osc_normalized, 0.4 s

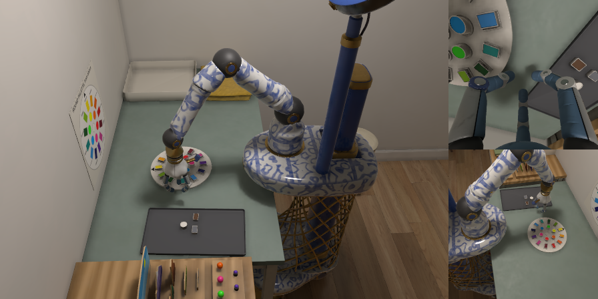R 492 131 72, 0 0 -100, 5 100 0, 34, tips 0 -25 147, 22 12 147, -22 12 147. Base. Camera 347 1234 1262, -3 -74 -67, -100 4 0

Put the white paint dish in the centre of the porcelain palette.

[-0.085, 0.554, -0.041, 0.010, 0.000, -0.143, 0.52, 0.000, 0.000, 0.000, 0.000, 0.000, 0.000, 0.000, 0.000, 0.000, 0.000, 0.000, 0.000]
